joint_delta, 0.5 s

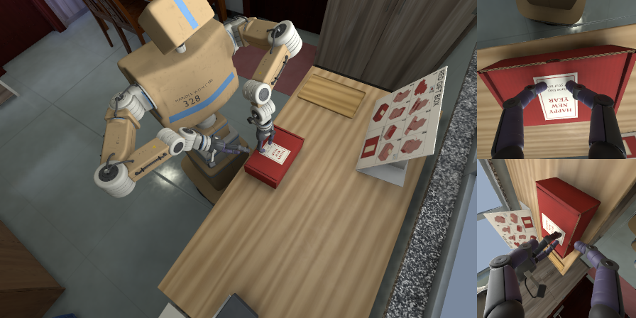R joints 97 40 -98 140 -40 -37 -37, 376 -47 150, 49 65 -59, -63 -21 -75, 59, tips 0 -38 146, 0 38 147. L joints 116 -1 -112 90 -68 18 99, 406 69 89, 9 1 -100, -15 99 0, 30, tips 0 23 146, 0 -23 147. Torso joints 413. Base. Camera 757 -297 962, -40 24 -89, 66 74 -10

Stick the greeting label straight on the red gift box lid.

R499500500500500499499501t500500500i500500500 L611592497579493581480530t500515500i500485500 B500500500
